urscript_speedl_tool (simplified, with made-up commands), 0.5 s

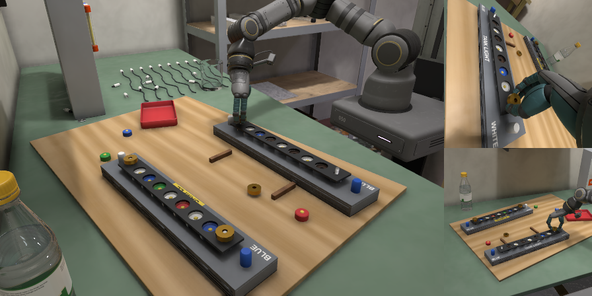R 41 338 795, -1 100 1, -18 1 -98, 21, tips 13 22 104, 17 56 105, 3 56 105. Base. Camera 411, -1 47 88, 100 3 0

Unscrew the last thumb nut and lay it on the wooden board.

speedl(in_tool([0.000, -0.003, 0.001, -0.01, 0.00, -2.01]), a=5)
rq_move(235)
set_thumb([0.000, 0.000, 0.000])
set_index([0.000, 0.000, 0.000])
set_middle([0.000, 0.000, 0.000])
set_base([0.000, 0.000, 0.000])
